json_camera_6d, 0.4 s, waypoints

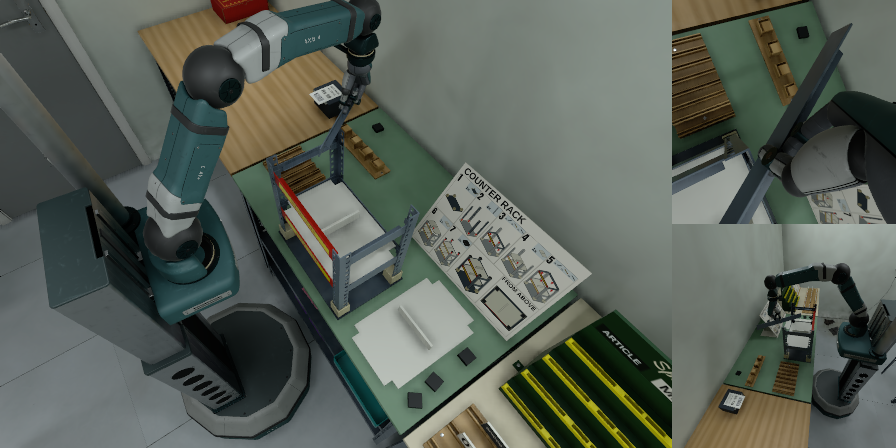R 27 -290 981, -31 86 40, 42 -25 87, 0, tips 33 55 117, 20 49 122, 5 40 64. Base. Camera 1908, 0 -54 -84
{"arm": {"position": [0.027, -0.290, 0.981], "rotation": [-0.853, -0.437, 0.285, 0.421, -0.253, 0.871], "gripper": 0.000, "thumb": [0.033, 0.055, 0.117], "index": [0.020, 0.049, 0.122], "middle": [0.005, 0.040, 0.064]}, "base": [0.000, 0.000, 0.000]}

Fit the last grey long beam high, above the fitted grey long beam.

{"arm": {"position": [0.012, -0.252, 0.961], "rotation": [-0.277, -0.807, 0.521, 0.772, 0.136, 0.621], "gripper": 0.000, "thumb": [0.017, 0.058, 0.116], "index": [0.020, 0.047, 0.121], "middle": [0.005, 0.041, 0.064]}, "base": [0.000, 0.000, 0.000]}
